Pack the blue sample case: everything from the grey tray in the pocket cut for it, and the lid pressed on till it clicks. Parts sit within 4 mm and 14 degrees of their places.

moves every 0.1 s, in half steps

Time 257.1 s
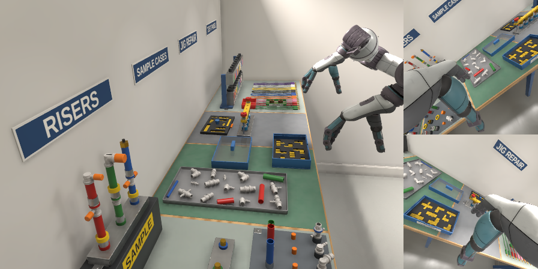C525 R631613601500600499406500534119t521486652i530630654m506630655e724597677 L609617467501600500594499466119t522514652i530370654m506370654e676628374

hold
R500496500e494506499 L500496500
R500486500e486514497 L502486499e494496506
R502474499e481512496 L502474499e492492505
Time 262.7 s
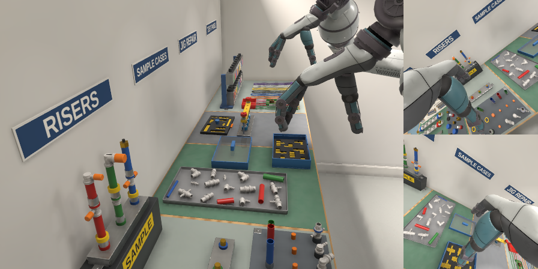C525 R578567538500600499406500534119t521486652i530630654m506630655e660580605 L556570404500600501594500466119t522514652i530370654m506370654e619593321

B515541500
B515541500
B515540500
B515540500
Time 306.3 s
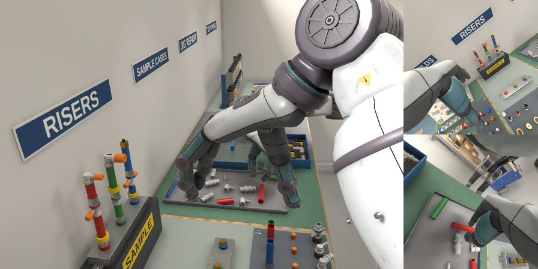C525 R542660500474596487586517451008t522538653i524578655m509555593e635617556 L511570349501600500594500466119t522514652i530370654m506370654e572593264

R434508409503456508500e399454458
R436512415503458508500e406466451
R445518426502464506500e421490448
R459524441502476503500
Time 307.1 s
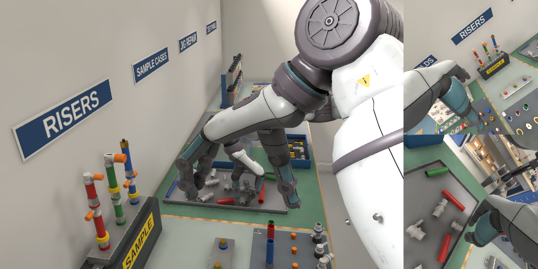C525 R527665480474595480596522481008t522538653i524578655m509555593e610613542 L511570349501600501594500466119t522514652i530370654m506370654e571593264

hold
R505514511500502500500t499496500i499503500
R510528522
R507536522500502500500t500497500
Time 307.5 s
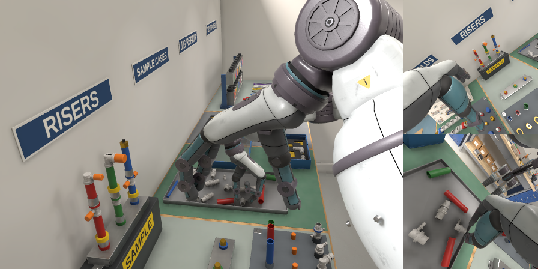C525 R528668482474595481595522480012t521535653i523580655m509555593e612614543 L510571348501600501594500466119t521514652i530370654m506370654e572593264

R500532512500502500500
R497528499i500501500
R495522496
R496512498
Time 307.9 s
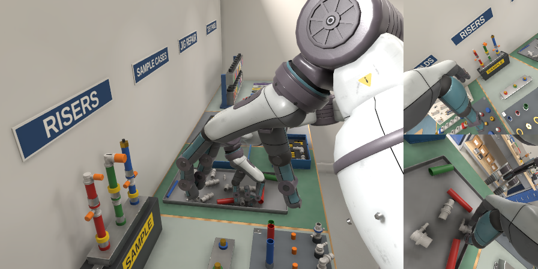C525 R528673483474595481595522479013t521534653i523580654m509555593e613616543 L511570349500600501594500466119t522514652i530370654m506370654e572593264

hold
hold
Ri499503501
Ri499504502
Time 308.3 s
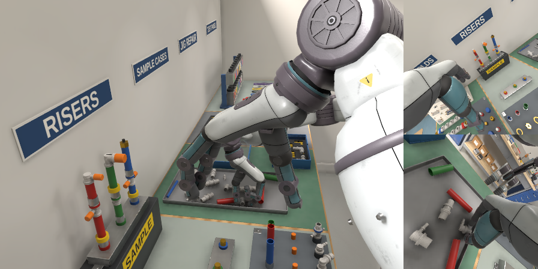C525 R528674483475595481595521479013t521534653i523580654m509555593e613616542 L511570349500600501594500466119t522514652i530370654m506370654e572593264

R496508500
R496506500i499505501
hold
Ri499505501
hold
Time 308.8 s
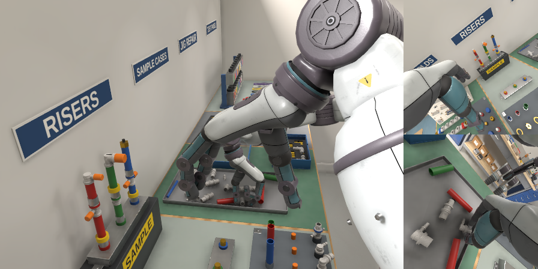C525 R528673483474595481595522479013t521534653i523581655m509555593e613616542 L511570349500600501594500466119t522514652i530370654m506370654e572593264

hold
Rt500504500i500498500
Rt500505500i501495500
Rt500505500i501494500
Rt500505500i501495500
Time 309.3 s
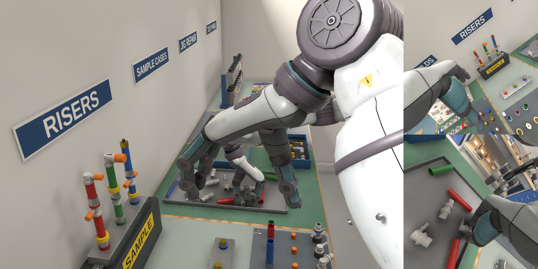C525 R528673483474595481595522479006t522539653i524576655m509555593e613616542 L511570348500600501594500466119t522514652i530370654m506370654e572593264

Rt500505500i501495500
Rt500502500i500498500
Rt500503499i500496499m500500499
Rt500508497i501492497m500499496
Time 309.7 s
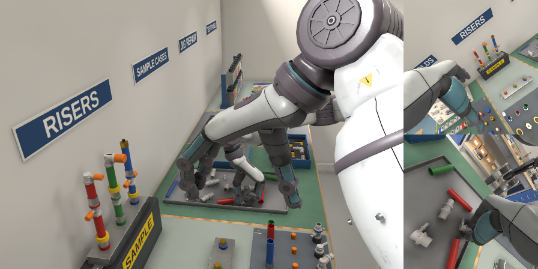C525 R528673483474595481595522479003t521541654i524574655m509555593e613616542 L511570349500600501594500466119t522514652i530370654m506370654e572593264

Rt501512496i502489496
Rm500500496
R498492501m500500496
R499470503i502490497m500500496e499480506
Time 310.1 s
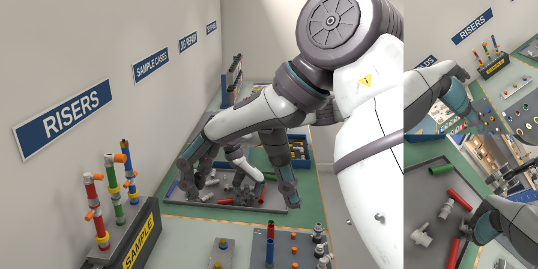C525 R528673483474595481595522479001t521542653i524573654m509554587e613616542 L511570349501600501594500466119t522514652i530370654m506370654e572593264

R503446508501506502500t501509498i501491498m500500496
R511428514501518502500t501505499i501495499m500500496
R530436535499528503500t500504499i500496499m500500496
R549456568499536503500t501505499i501495499m500501497e581480562
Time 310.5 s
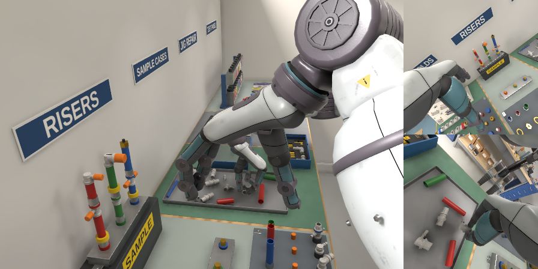C525 R530660487471594485592524469002t522542653i524573655m509554582e617611548 L510571348501600501594500466119t521514652i530370654m506370654e572593264

R564484592499540503500t501506498i501493498e605486570
R570496600499540503500t501507498i501492497m500501498e616490568
R571504599499540503500i501493498e620492560
R570504598501540502500t500505499i500495499e619488552
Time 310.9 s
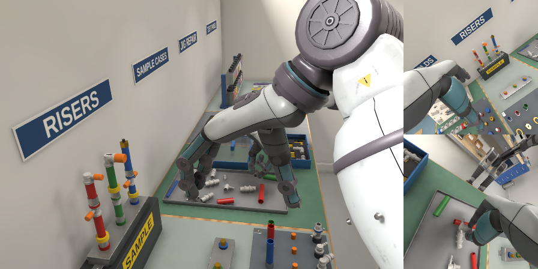C525 R542658504466594494580526446002t522541653i524572655m509556580e640608562 L511571349501600501594500466119t522514652i530370654m506370654e572594264

R567502597502540503500t501507498i501494498e619482544
R569504596502540503500i501492497e617480537
R569506596501540502500i501494498e615476530
R567504597501540502500i501493498
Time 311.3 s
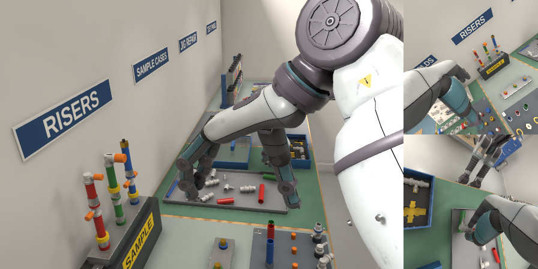C525 R559659528463593507557529423002t522542653i524573655m509556579e665604570 L511570349500600501594500466119t521514652i530370654m506370654e572593264

R566504598503540501500t500509498i501492498
R567504597503540501500t501510497i502490497
R567504597504540502500t501511497i502489496
R567504597504540502500t501509498i502491497
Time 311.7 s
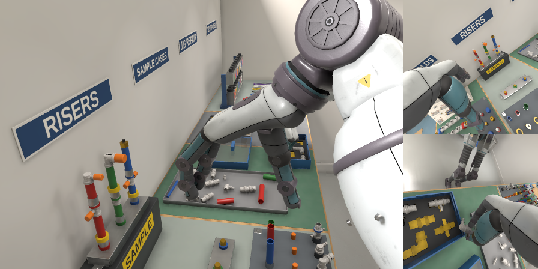C525 R572659547466592518535531412001t522542653i524573655m509556579e688598573 L510571349501600501594500466119t522514652i530370654m506370654e572593264

R566504598504540502500t501507498i501492497m500500499
R566504598503540501500t501506498i501494498
R566504598504540500500t500505499i500495499
R565502596504540500500m500500501
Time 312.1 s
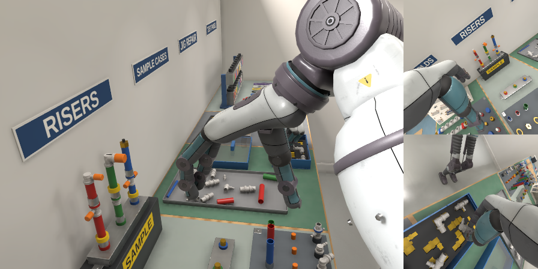C525 R588660571473591532504534406002t522542653i524573655m509556578e706590572 L511570349501600501594500466119t522514652i530370654m506370654e572593264

R562504593504538500500t500504499i500496499m500500502
R560504590504536500500
R553504578503530501500m500500502
R542502566503520501500t501505499i501494499
